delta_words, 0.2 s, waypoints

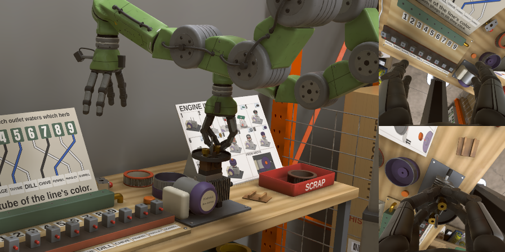R 111 444 1823, 0 100 0, 96 0 -29, 0, tips 18 -9 144, 18 6 143, -18 16 146, -18 -15 146. L -202 304 1612, 0 100 0, 31 0 95, 126, tips 18 74 147, 18 -74 147, -18 -74 147, -18 74 147. Base. Camera 635, 1 21 98, 100 -5 0

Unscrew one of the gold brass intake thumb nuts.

R left 4 ccw 12 open 22t500491502i500513503m500504500r500496501 L left 1 B500500500
